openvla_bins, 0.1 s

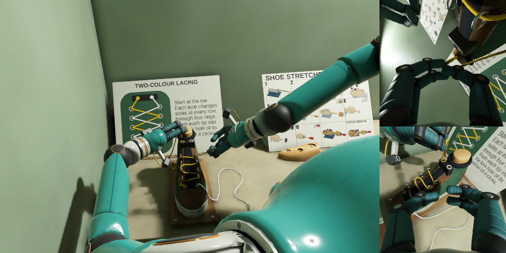R 66 59 911, -66 34 67, 44 -55 71, 13, tips 0 -15 129, 12 14 130, -12 14 131. L -25 8 949, 70 -32 64, -49 44 75, 0, tips 0 5 129, 12 -4 131, -12 5 128. Base. Camera 613, -5 -90 -44

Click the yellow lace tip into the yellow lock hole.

128 128 128 128 128 128 26 128 128 128 128 128 128 128 128 128 128 129 129 119 131 123 1 128 128 128 128 128 128 128 128 128 128 128 128
